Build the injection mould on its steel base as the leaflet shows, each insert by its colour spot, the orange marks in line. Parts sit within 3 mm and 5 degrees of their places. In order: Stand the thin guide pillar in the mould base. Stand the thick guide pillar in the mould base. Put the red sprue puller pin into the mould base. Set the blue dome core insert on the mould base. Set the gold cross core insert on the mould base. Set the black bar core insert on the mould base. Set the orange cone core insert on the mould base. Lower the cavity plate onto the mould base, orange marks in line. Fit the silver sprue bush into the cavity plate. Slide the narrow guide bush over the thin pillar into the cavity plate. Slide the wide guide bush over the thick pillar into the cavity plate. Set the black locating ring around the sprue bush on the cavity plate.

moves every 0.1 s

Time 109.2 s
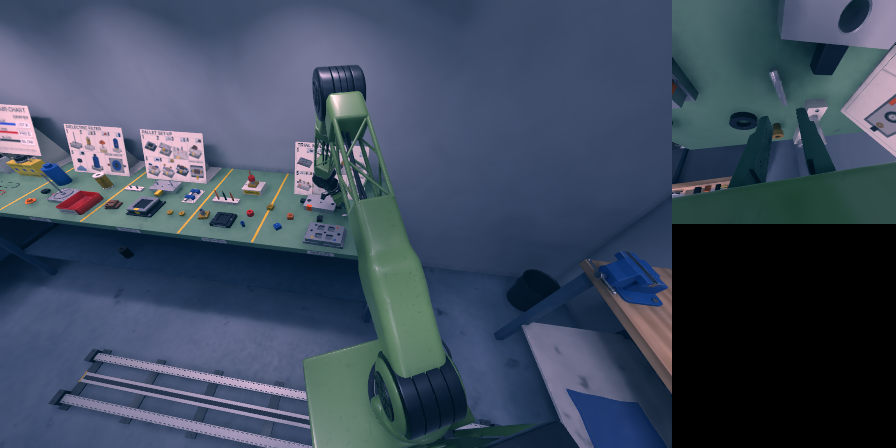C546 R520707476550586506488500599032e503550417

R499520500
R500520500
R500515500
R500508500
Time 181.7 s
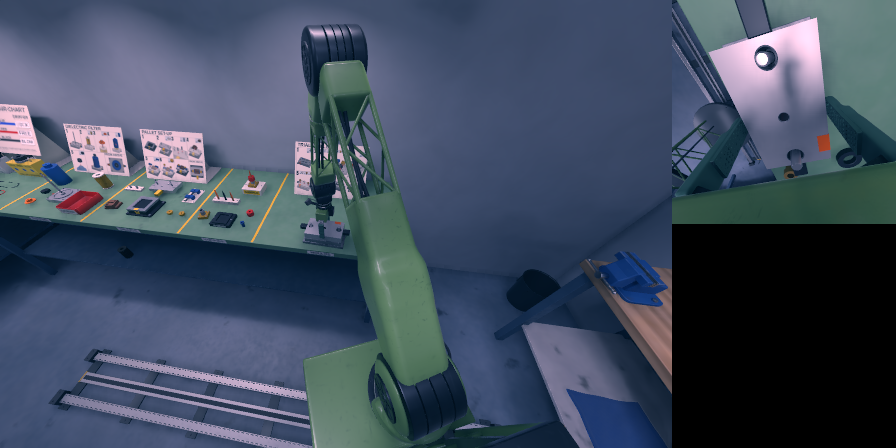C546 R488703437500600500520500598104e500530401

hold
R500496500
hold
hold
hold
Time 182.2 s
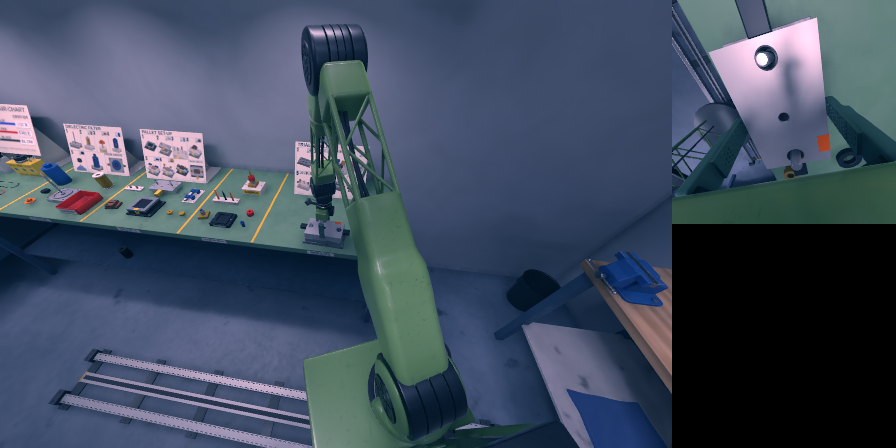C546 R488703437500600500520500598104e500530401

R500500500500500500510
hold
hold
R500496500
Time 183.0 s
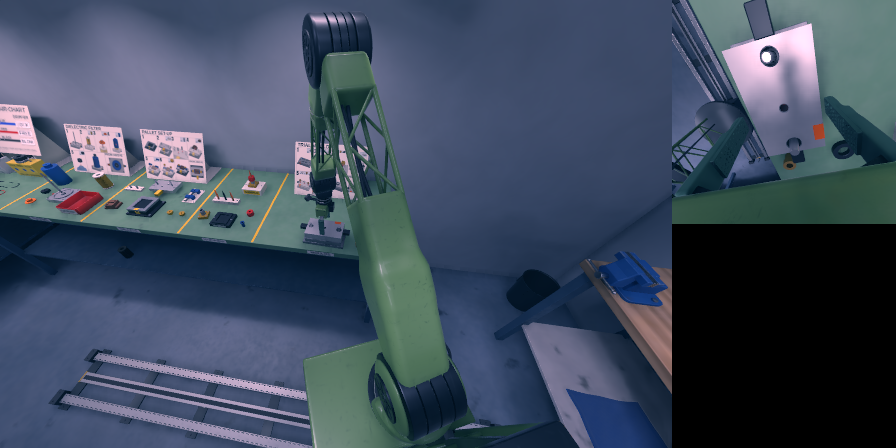C546 R489695438500600500518500598101e501525397

R525477515500486500460
R539483523500479500460
R548492528500473500466
R552499532500470500500
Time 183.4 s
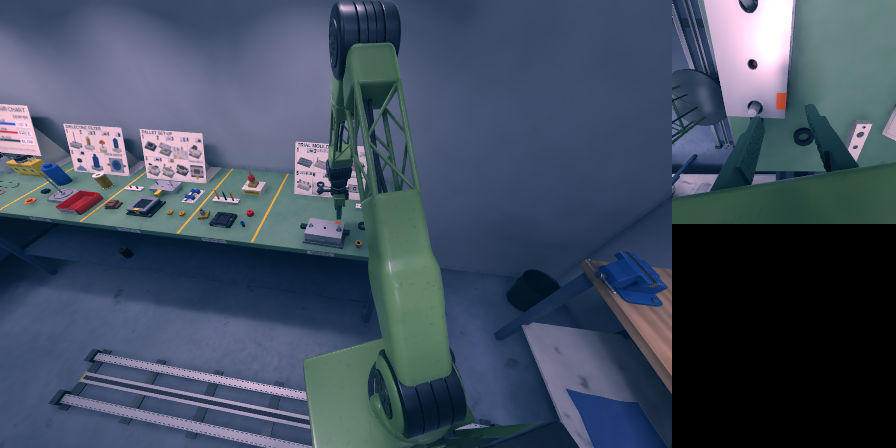C546 R507689448500600500483500599049e515522397

R552500531500470500500
R552500531500470500500
R553500532500470500500
R553500532500469499500
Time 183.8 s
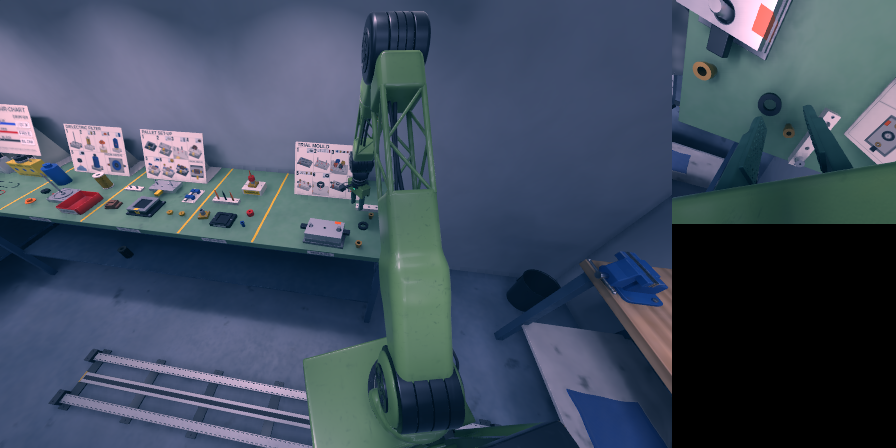C546 R530689462500600499441500581049e532526403

R552500531501469499500
R552500531501470500500
R552501531500470500500
R551505531500471500500
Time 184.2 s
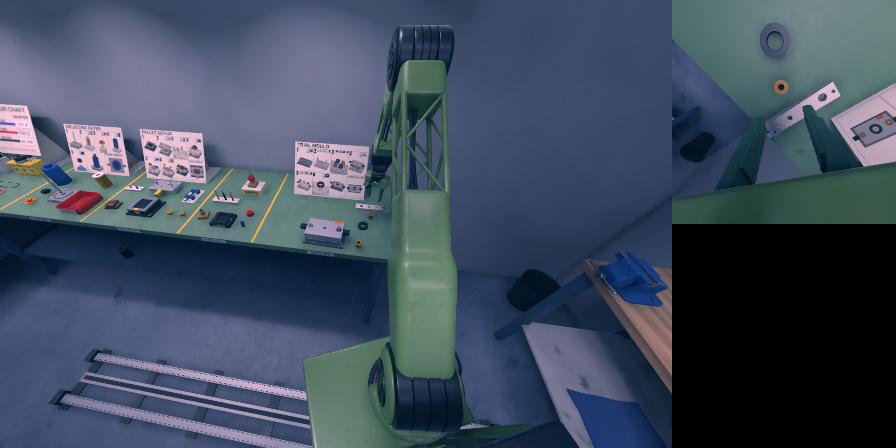C546 R553689476500600500411500546049e547531408

R548511529501472500500
R538522523501478499500
R526530515500485499500
R514534509500492500500
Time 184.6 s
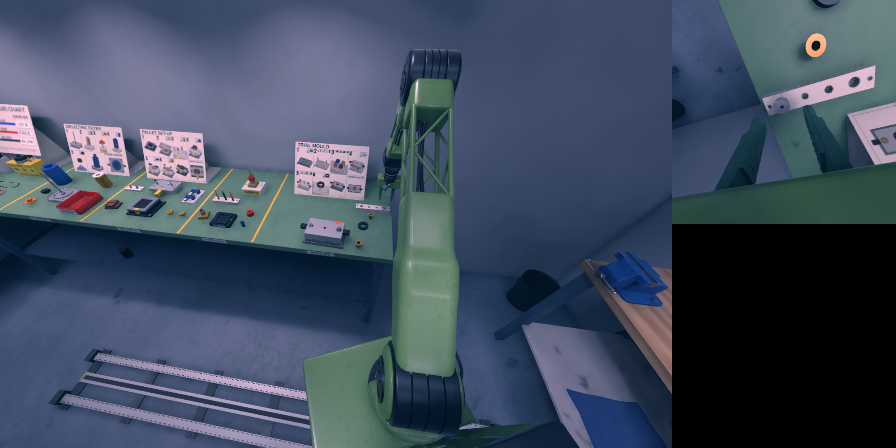C546 R568700484500600499402500518049e559542415

R506534504501496500500
R502523501
R500511500
hold
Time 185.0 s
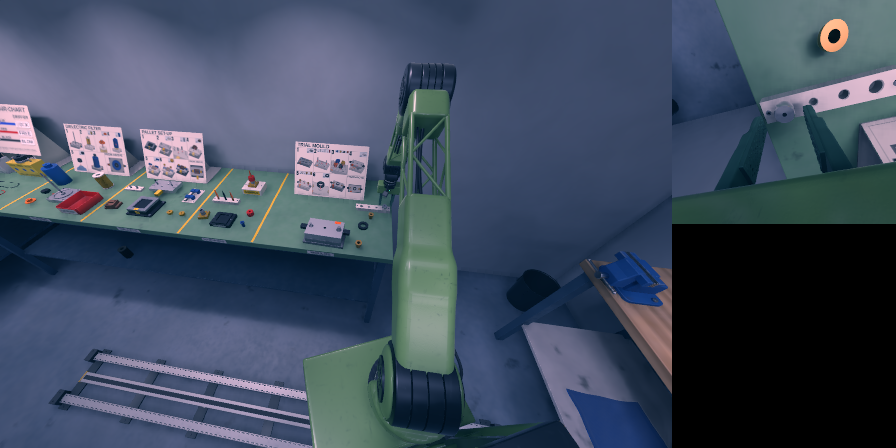C546 R569708485500600500401500516049e561550420

R500501500
hold
hold
hold
R500510500
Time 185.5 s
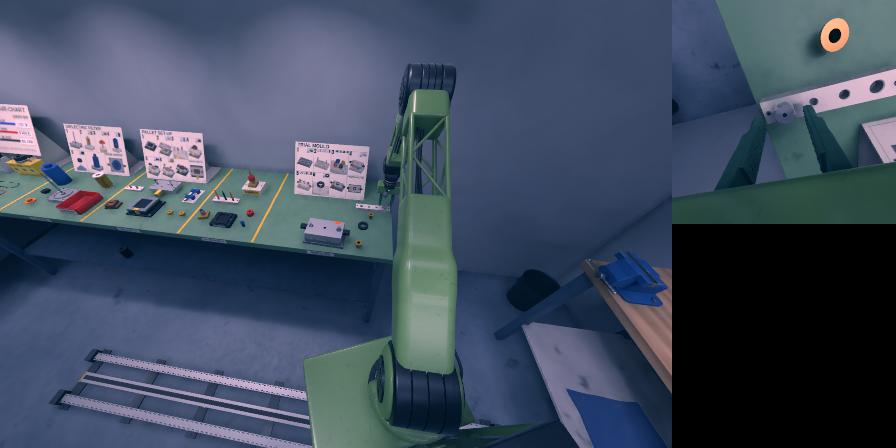C546 R569709485500600500401500516049e561550420

R499518500
R499516501
R500507500500500500460
R500502500500500500460
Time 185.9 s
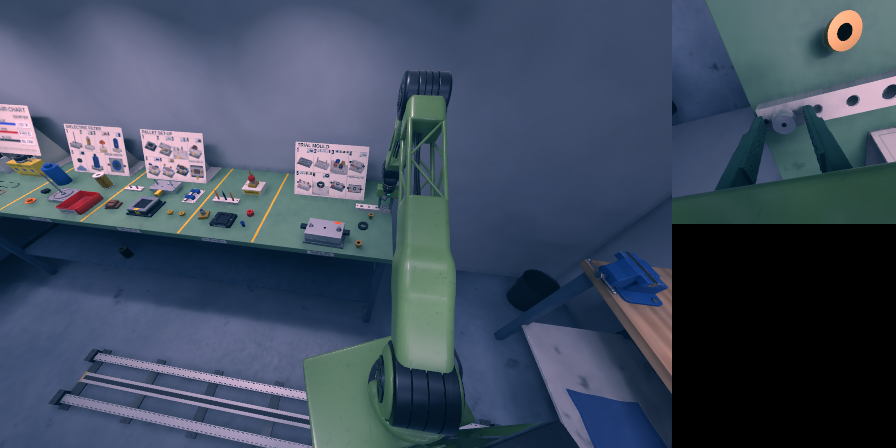C546 R569714485500600500401500516045e561554422

R500501500500500500460
R500500500500500500461
hold
hold
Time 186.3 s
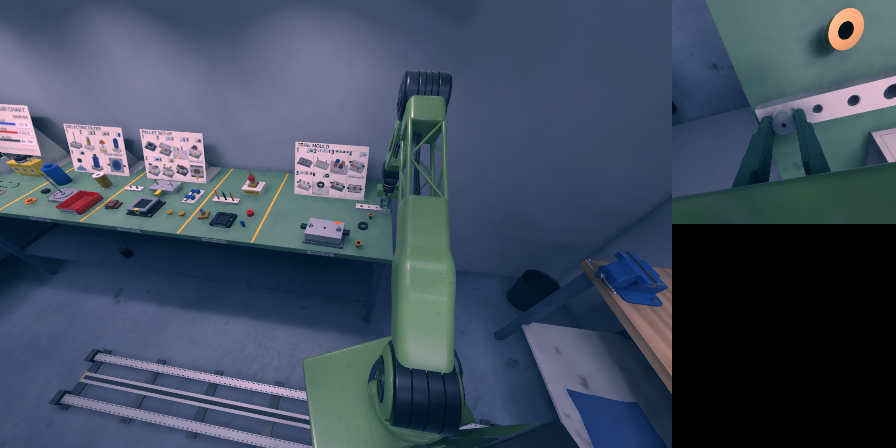C546 R569715485500600500401500516027e561554422

R500499500
R500491500
R500482500
R499470499
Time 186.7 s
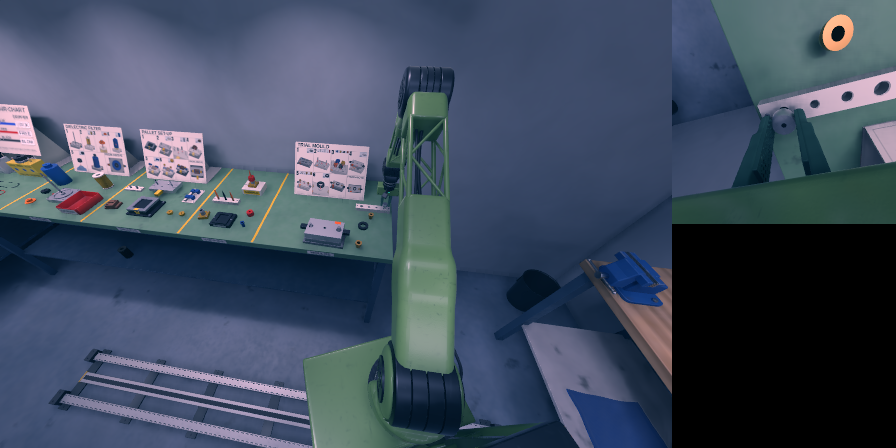C546 R569709485500600500401500516027e561552421

R496460497
R485452491
R473451485
R460466476
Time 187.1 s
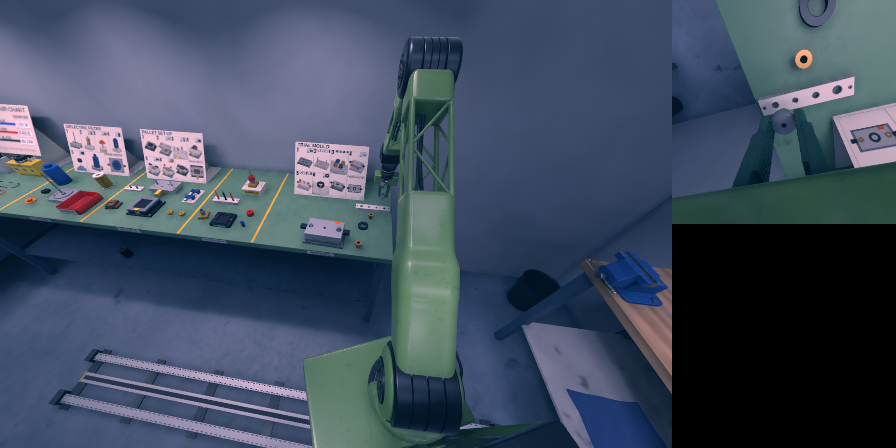C546 R561689480500600501401500516027e556536411

R451483470
R445494468
R444498467
R444500466
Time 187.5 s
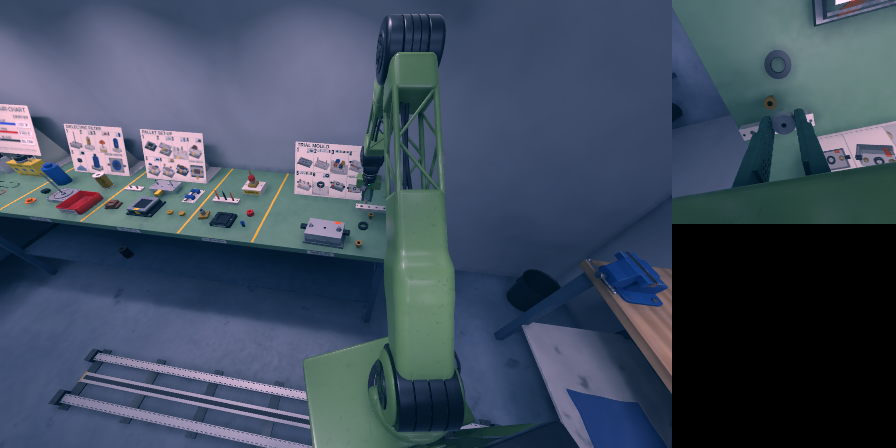C546 R537687466500600501401500516027e540527404

R444501466
R444499467
R444499467
R445500467
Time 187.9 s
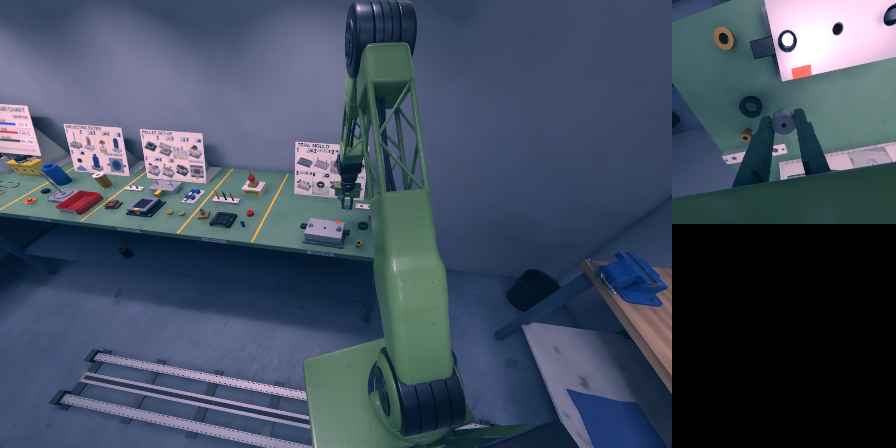C546 R512687451500600500401500516027e523522399

R445501467
R448504468
R454509473
R470519482
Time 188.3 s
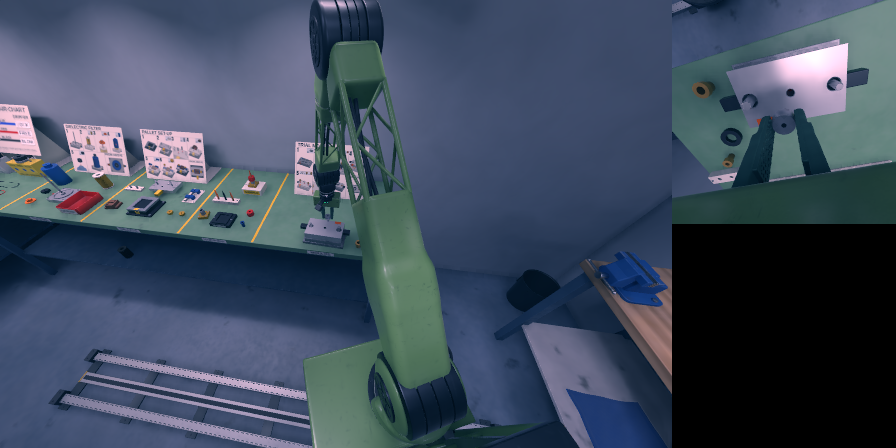C546 R491690439500600500401500516027e506520394

R485525491
R495519497
R499509499
R500502500
